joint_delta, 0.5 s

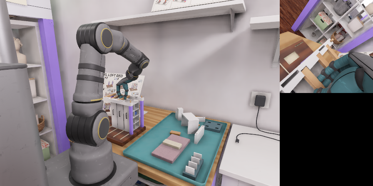R joints -16 8 -8 105 41 69 -100, 410 155 193, 0 0 -100, -3 100 0, 10, tips 13 26 105, 20 49 106, 6 49 106. Torso joints 491. Base. Camera -244 -393 438, 80 54 -26, 56 -83 -2

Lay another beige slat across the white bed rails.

R502500499503505501495507t500497500i500504500m500504500
